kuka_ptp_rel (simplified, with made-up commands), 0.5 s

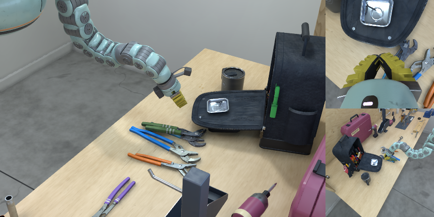R joints 45 1 -13 28 -3 -31 130, 594 -167 110, 52 0 -86, 1 -100 1, 0. Torso joints 828. Camera 241 -1418 989, 18 80 -58, 98 -22 0

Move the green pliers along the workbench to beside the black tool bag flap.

PTP_REL {A1 0.86, A2 -2.41, A3 -0.82, A4 2.04, A5 -4.10, A6 0.74, A7 4.96}
GRIP(44.4)
